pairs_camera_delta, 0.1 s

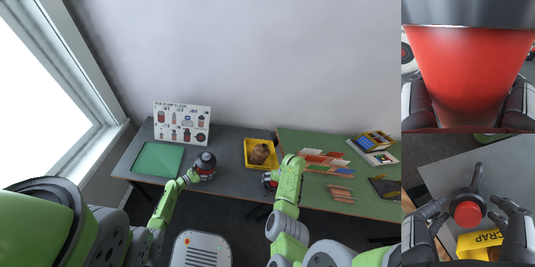R 434 306 812, 0 66 75, -92 -29 26, 80, tips 19 -48 147, 18 49 147, -18 48 146, -18 -48 147. L 47 214 871, 80 -38 46, 59 60 -54, 97, tips 18 59 147, 18 -55 147, -18 -56 147, -18 56 147. Base. Camera 855, 0 -66 -75

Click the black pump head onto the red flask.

R: position x=+0 y=+8 z=+11 rotation rx=+0.3 ry=+0.1 rz=-0.1 grip=-1 thumb thumb_x=+0 thumb_y=-1 thumb_z=+0 index index_x=+0 index_y=+0 index_z=+0 middle middle_x=+0 middle_y=+0 middle_z=+0 ring ring_x=+0 ring_y=+1 ring_z=+0 | L: position x=+1 y=+0 z=+1 rotation rx=-0.5 ry=+0.1 rz=+0.0 grip=-15 thumb thumb_x=+1 thumb_y=-30 thumb_z=+1 index index_x=-1 index_y=+47 index_z=-6 middle middle_x=+0 middle_y=+47 middle_z=-5 ring ring_x=+0 ring_y=-46 ring_z=-5 | base forward=+0 left=+0 turn_left=+0.0
